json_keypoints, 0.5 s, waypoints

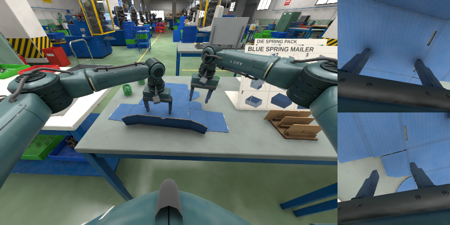R 591 -151 45, 1 7 -100, 15 99 7, 70. L 540 49 16, 10 -1 -100, 15 99 0, 100. Base. Head 0 40. Camera 112 0 363, 76 0 -65, 0 -100 0
{"right": {"points": [589.5, -159.7, 165.0, 584.3, -195.4, 42.1, 597.8, -107.0, 48.5]}, "left": {"points": [529.0, 50.1, 135.0, 549.5, 107.6, 15.6, 531.4, -10.6, 15.5]}, "base": [0.0, 0.0, 0.000], "head": [0.000, 0.703]}

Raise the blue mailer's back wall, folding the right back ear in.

{"right": {"points": [592.1, -153.3, 130.2, 586.6, -189.1, 7.3, 600.2, -100.4, 13.7]}, "left": {"points": [528.7, 48.0, 118.1, 548.5, 106.7, -0.9, 530.5, -11.9, -1.9]}, "base": [-0.1, 0.0, 0.000]}
